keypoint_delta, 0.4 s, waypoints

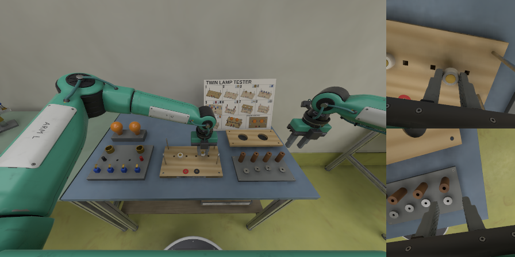R 422 413 352, 0 100 -1, 100 0 -6, 38. L 46 504 383, 0 100 0, 100 0 1, 26. Base. Head 0 42. Camera 554, 0 67 74, 100 0 0

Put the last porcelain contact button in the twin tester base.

R500500500 L499516500490500501510500502 B500500500 E499500
